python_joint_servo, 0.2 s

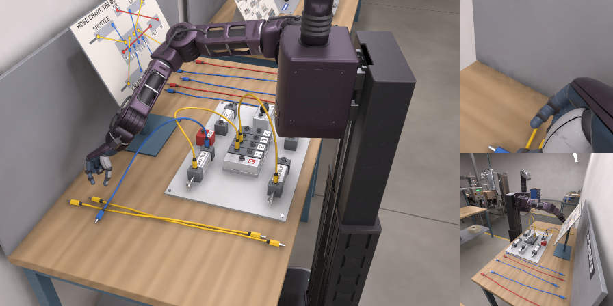R joints 84 15 -119 77 45 -36 115, 599 33 979, 1 42 -91, 98 -18 -8, 14, tips 13 21 104, 13 59 106, 6 37 62, -9 34 55, -18 34 49. Torso joints 811. Base. Camera 185 932 1839, 4 -77 -64, -100 -5 -1
arm.servo_j([1.472, 0.269, -2.082, 1.350, 0.790, -0.636, 2.003])
arm.gripper.move(0.014)
arm.move_thumb(0.013, 0.021, 0.104)
arm.move_index(0.013, 0.059, 0.106)
arm.move_middle(0.006, 0.037, 0.062)
arm.move_ring(-0.009, 0.034, 0.055)
arm.move_little(-0.018, 0.034, 0.049)
torso.move(0.811)
base.move(0.000, 0.000, 0.000)

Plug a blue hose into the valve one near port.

arm.servo_j([1.350, 0.220, -2.084, 1.189, 0.710, -0.555, 2.025])
arm.gripper.move(0.015)
arm.move_thumb(0.012, 0.021, 0.105)
arm.move_index(0.012, 0.058, 0.106)
arm.move_ring(-0.009, 0.034, 0.054)
torso.move(0.812)
